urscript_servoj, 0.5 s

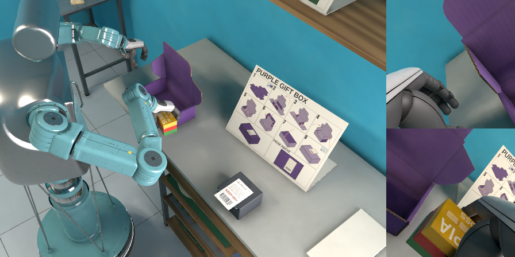R joints 70 28 -80 123 32 -94 78, 440 -53 932, 0 0 -100, 99 14 0, 50, tips 15 14 125, 21 79 125, 4 79 125. L joints 33 54 -34 140 20 -110 78, 424 305 964, 10 6 -99, -84 -53 -11, 30, tips 15 -24 125, 21 -69 126, 4 -70 125. Torso joints 314. Base. Camera 221 -1121 2091, 20 64 -74, 95 -30 -1
servoj([1.2196, 0.4923, -1.3918, 2.1426, 0.5501, -1.6328, 1.3588]) # right
rq_move(123) # right
set_thumb([0.015, 0.014, 0.125]) # right
set_index([0.021, 0.079, 0.125]) # right
set_middle([0.004, 0.079, 0.125]) # right
servoj([0.5816, 0.9403, -0.5960, 2.4356, 0.3445, -1.9137, 1.3695]) # left
rq_move(175) # left
set_thumb([0.015, -0.024, 0.125]) # left
set_index([0.021, -0.069, 0.126]) # left
set_middle([0.004, -0.070, 0.125]) # left
set_torso([0.314])
set_base([0.000, 0.000, 0.0000])

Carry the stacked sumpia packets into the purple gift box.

servoj([1.2555, 0.1832, -1.4308, 1.8579, 0.5431, -1.5764, 1.3015]) # right
rq_move(163) # right
set_thumb([0.016, 0.028, 0.123]) # right
set_index([0.021, 0.070, 0.124]) # right
set_middle([0.005, 0.075, 0.125]) # right
servoj([0.5789, 0.9413, -0.5960, 2.4352, 0.3434, -1.9102, 1.3705]) # left
set_thumb([0.015, -0.024, 0.124]) # left
set_index([0.021, -0.070, 0.126]) # left
set_middle([0.005, -0.070, 0.125]) # left
set_base([0.000, 0.000, 0.0001])
